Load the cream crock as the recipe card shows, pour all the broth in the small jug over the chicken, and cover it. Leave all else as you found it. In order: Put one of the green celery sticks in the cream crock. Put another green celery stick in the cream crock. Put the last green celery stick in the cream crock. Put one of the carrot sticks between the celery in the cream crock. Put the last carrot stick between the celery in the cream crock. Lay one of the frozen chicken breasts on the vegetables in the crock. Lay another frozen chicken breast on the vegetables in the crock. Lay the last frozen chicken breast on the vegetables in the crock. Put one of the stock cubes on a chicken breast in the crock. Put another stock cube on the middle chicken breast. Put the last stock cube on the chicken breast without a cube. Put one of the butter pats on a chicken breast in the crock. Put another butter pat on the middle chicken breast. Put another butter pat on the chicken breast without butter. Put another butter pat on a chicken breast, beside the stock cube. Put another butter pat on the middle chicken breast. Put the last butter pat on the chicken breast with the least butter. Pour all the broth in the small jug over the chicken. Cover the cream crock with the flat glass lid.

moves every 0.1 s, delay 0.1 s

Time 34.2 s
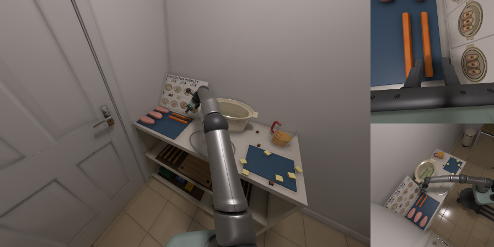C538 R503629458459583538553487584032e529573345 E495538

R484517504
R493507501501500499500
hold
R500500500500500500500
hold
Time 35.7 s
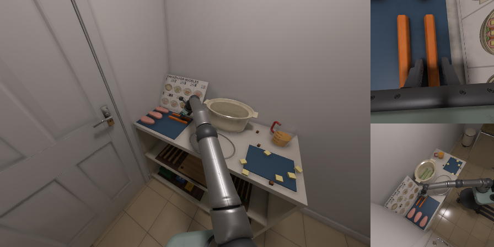C538 R492645464460583538552486584032e524592352 E495538

R500500500500500500484
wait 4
R500500500500500500496
hold
hold
R500492500
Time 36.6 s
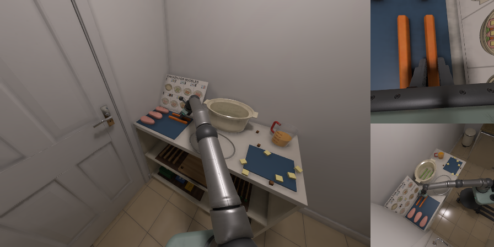C538 R492645464460583538552486584019e524592352 E495538

R502483500
R507470499501500500500
R513459498502501500500
R520451497503501500500
R525449497504501500500
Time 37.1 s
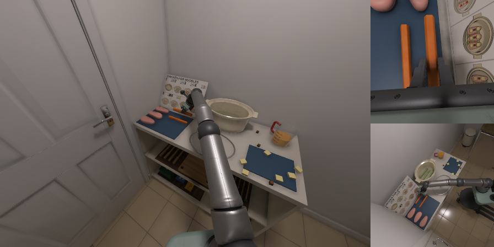C538 R496629464460582541553484584019e525586350 E495538

R528449496504502500500
R530450495504502500500
R536456495503501500500
R542463495503501499500
R549472494503501499500
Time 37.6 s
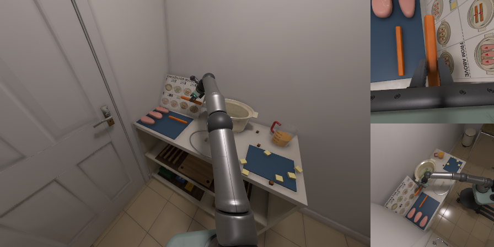C538 R514603461462579547555478581019e533571344 E495538

R553482492502501499500
R556494493501501499500
R557503493501500499500
R557507493501500499500
R557508492501500499500
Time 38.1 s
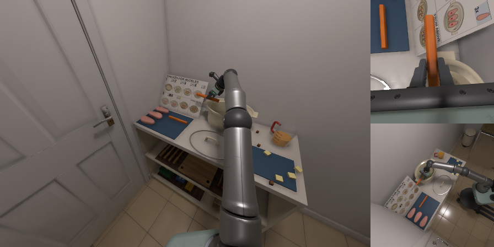C538 R545598457464578551555474579019e546565340 E495538

R557509492501500498500
R557510492
R553509493500500499500
R548508494
R535506496501501499500
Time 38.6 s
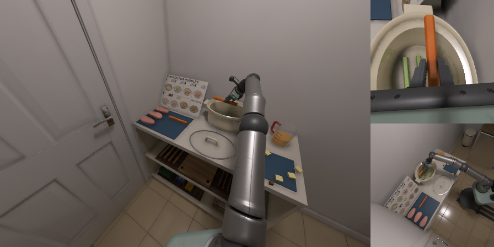C538 R576602453466579551555472579019e562570339 E495538

R521503497
R509501498
hold
hold
hold
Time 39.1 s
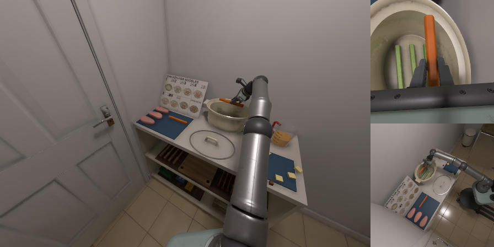C538 R584604451467578552555471578019e568574339 E495538

hold
R500508500499499500500
R500519500
R500534501498499501500
R499544500497498501500
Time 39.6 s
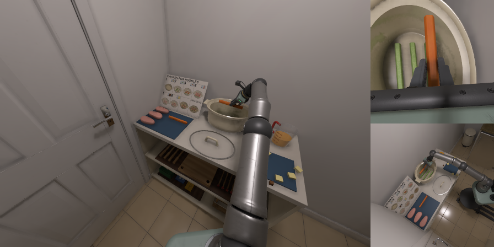C538 R584610452466579551554472579019e568574339 E495538

R500552500496498501500
R500550499496498501500
R500541500497498500500e499520509
R500532500498499500500e499516508
R500521500499499500500e500510504
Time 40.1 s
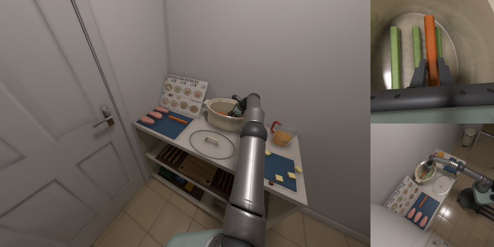C538 R584635452463582544551478583019e569583343 E495538

R501513500499500500510e501506502
R500507500500500500505
hold
R500500500500500500500
R500500500
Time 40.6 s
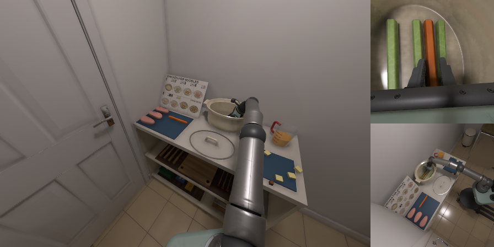C538 R584640452463582544551479583024e569585344 E495538

R500500500
hold
hold
R500492500
R500481500
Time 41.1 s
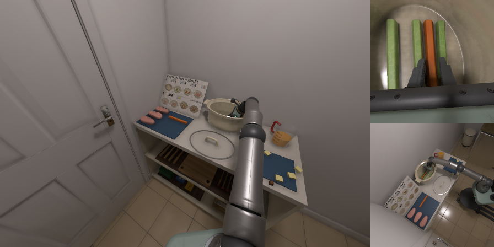C538 R584640452463582543551479583024e569586344 E495538

R500465500502501500500
R500453500503502499500
R499444499504502499500
R494444500504502499500
R480451500501502500500
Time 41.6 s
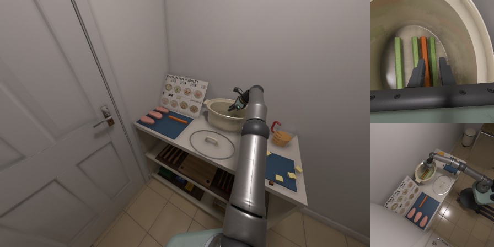C538 R583616452465580549553474581024e568578341 E495538

R463460500498501500500
R450472500497500500500
R444483499495500501509
R442490500494499501500
R441495501494499501500
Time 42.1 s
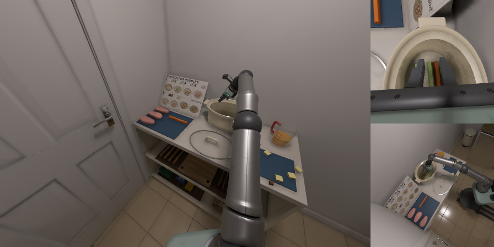C538 R563600451465582546554478581026e556568340 E495538

R441502499495499501500
R441509499495499501500
R444518500494500501500
R447527500494500500500
R451533499495499500500
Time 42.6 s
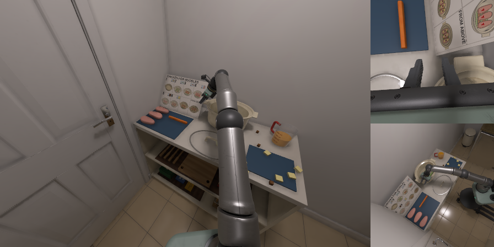C538 R527605451463586535554489584033e540567342 E495538

R453536499496499501500
R455539500496500501500
R455539500496500501500
R457537500496499501500
R462534500496499500500
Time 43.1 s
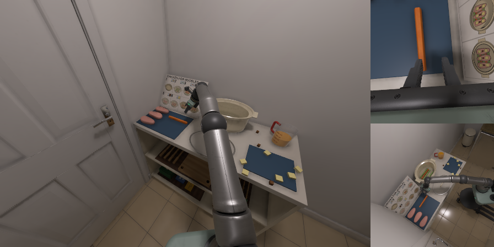C538 R501625451462588527553497585033e527572344 E495538

R472524499
R482515500499500501500
R493506500
hold
R500499500500500500500
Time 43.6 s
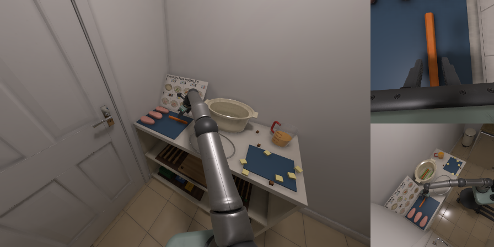C538 R490635451461589524552500585033e521579347 E495538

R500500500
R500501500
R498504501
R495510503
R492516505
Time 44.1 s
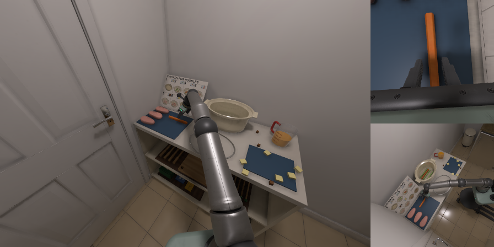C538 R489637452461589524552500585033e521580347 E495538

R491520505
R493519505
R495513503
R497506501
hold
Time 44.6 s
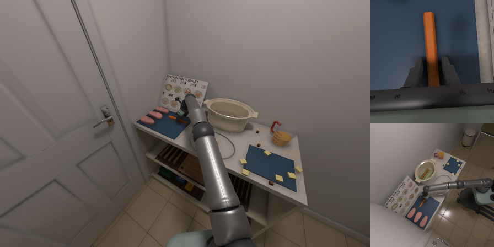C538 R485645454461589524552500585033e519589350 E495538

R500500500
R501500501500500500484
hold
R500500500
R500500500500500500497
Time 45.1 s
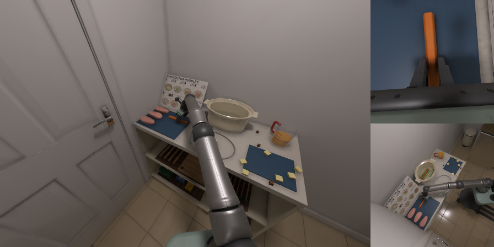C538 R485645454461589524552500585019e519589350 E495538

R500500500
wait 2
R500491500
R502481498
R510468492
R519458485
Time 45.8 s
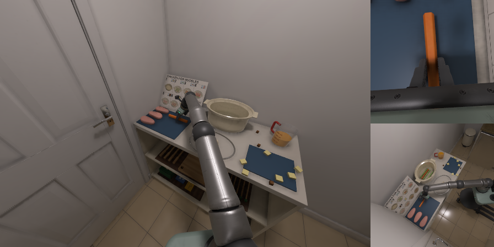C538 R486640453461589524552500585019e520588350 E495538

R526452479501501500500
R531453476
R535454475
R539457477501500500500
R545463481501501500500e515470478
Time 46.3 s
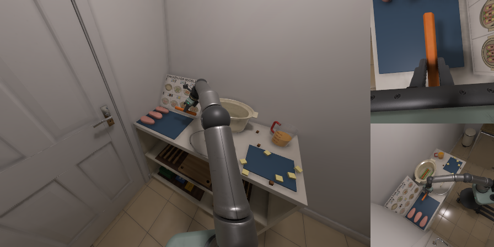C538 R503614441461589525553499585019e526560337 E495538

R552471487501501500500
R557481494501501500500
R561489499501501500500
R561497504502501500500
R562502507502502499500
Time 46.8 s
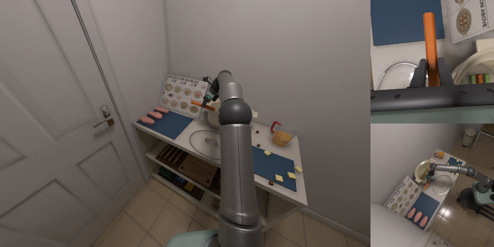C538 R534602436462588529555496583019e538551330 E495538

R563503507
R562503508502501500500
R560504508
R554503506502501500500
R540503505501502500500
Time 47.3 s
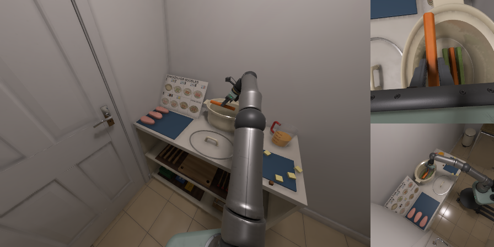C538 R568604440463587532557494582019e556563337 E495538

R525501503
R511501502
hold
R499499500501500500500
hold
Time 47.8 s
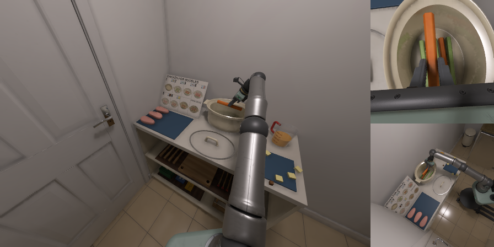C538 R577604441463587534558493581019e565574340 E495538

hold
R500509500499499500500
R500520500498499500500
R500534501496498501500
R499545500495497501500
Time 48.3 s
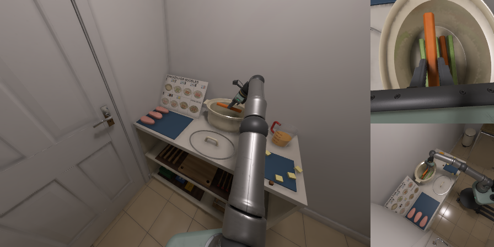C538 R577610441463587532557495582019e564573340 E495538

R500552501494497501500
R499550500494497501500
R500542500496498501500
R500531500497498501500
R500521500
